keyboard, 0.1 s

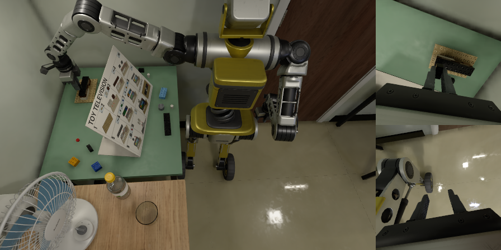R 479 1079 679, 0 100 0, 99 0 16, 48. L -502 815 689, 1 100 0, -15 0 99, 14. Base. Camera 1677, 3 86 51, 100 -4 0

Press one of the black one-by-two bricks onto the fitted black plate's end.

L> f8 e1 x14
